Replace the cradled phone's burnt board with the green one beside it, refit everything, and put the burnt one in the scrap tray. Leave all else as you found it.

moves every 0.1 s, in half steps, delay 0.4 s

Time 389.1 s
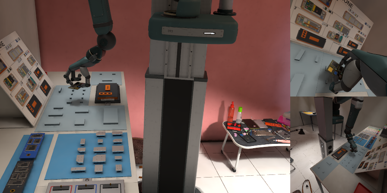C522 R434616558493599488407498537024t516520607i516574607m507543569e458477561

hold
hold
hold
hold
hold
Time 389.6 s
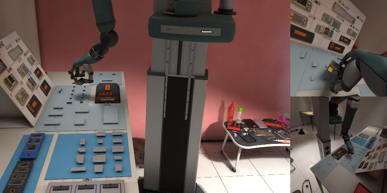C522 R435616564493599488408498540024t516520607i516574607m507543569e458477564

hold
R494500514503502501500
R485502531504502503500
R475502552506504503500
R467502570508506503500
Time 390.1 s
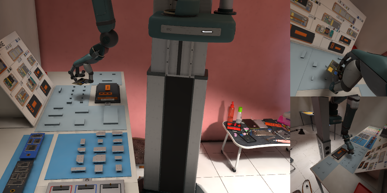C522 R435616564493599488408498539024t516520607i516574607m507543569e458477564

R462504579511506503500
R462504581511504503500t501503499i500497499
R456504580511504503500
R449502579511504503500
R442502574510502502500
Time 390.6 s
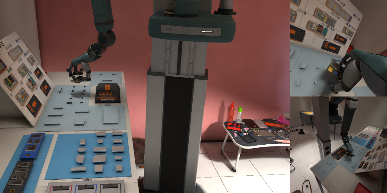C522 R429617576491599494410494542024t516520607i516574607m507543569e460479572

R434502567507500501500
R425500560505500502500
R417498553
R414500548
R411498542
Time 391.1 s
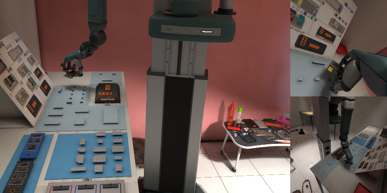C522 R415618596489599503411489544024t517520606i516574607m507543569e461482580

R411498540
R411498540
R411500540
R411500540
R412500540
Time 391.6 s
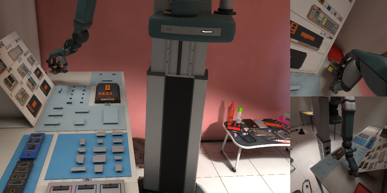C522 R392618609488599504411488544024t517520606i516574607m507543569e459491582

R419504536
R447518524
R476528510
R494522501
hold
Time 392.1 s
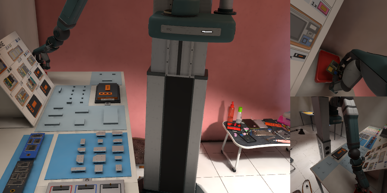C522 R369618619488599504411488544024t517520606i516574607m507543569e457507583

hold
hold
hold
hold
hold
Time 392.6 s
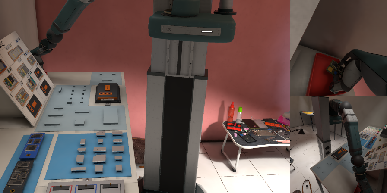C522 R364622622488599504411487543024t517520606i516574607m507543569e457515583

R501512497
R500524496501498502500
R499532494
R500530496
R501528497
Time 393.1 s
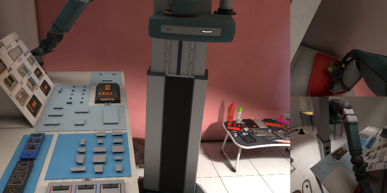C522 R364622622488599504411487543024t517520606i516574607m507543569e457515583

R500524500
R500520500
R502514499
R500506500
hold
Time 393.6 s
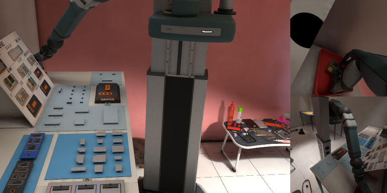C522 R364630621487599505411486543024t517520606i516574607m507543569e457523582

hold
hold
Rt500502500i500498500
Rt500500501i500499500
Rt499498501i500502500
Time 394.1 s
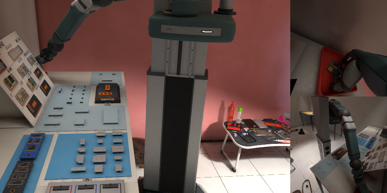C522 R364632621487599505411486543024t517520606i516575607m507543569e457526582

Rt498497501i500503500
hold
hold
hold
Rt500499500
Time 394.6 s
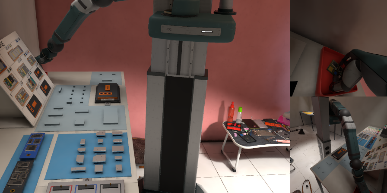C522 R364633620487599505411486543027t516518607i516576608m507543569e457526582

R500494500
R500484500t501499500
R500472500
R500464500m500500501
R500456500m500500503
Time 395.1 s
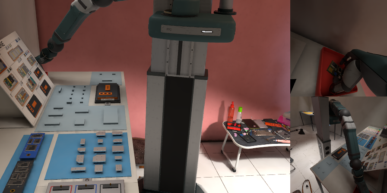C522 R364632621487599505411486543029t515517607i516578608m507543569e457525582

R500440500m500500504
R500428500m500500504
R504422498
R516424492499500498500
R536430483499500494500
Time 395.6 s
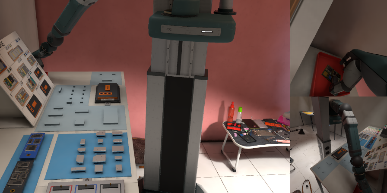C522 R364622621487599505411486543029t516516607i516578608m507543571e456513582

R560446473497498490500
R581468464496498488500
R590484461495500487500m500500501
R590492461495500487500
R575496467496500488500
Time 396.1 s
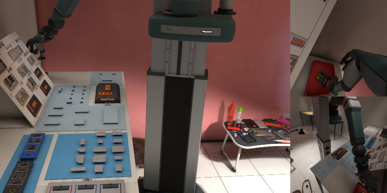C522 R371604617490599504410489542029t516516607i516578608m507543574e459490581

R555498475497500490500
R533498485
hold
R504500498499500498500
hold
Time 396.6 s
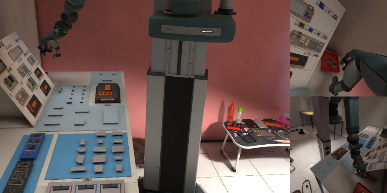C522 R391601609498600501409498542029t516516607i516578608m507543574e464477579

hold
hold
hold
hold
hold
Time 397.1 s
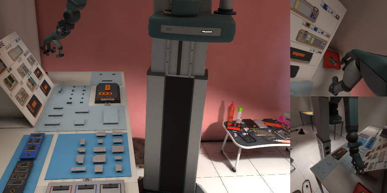C522 R393601608500600500409500542029t516516607i516578608m507543574e465474579

hold
hold
hold
hold
hold
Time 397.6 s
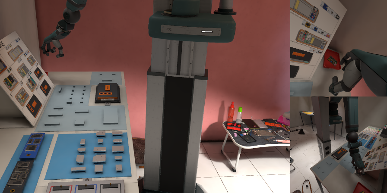C522 R393601608500600500409500542029t516516607i516578608m507543574e465474579

done
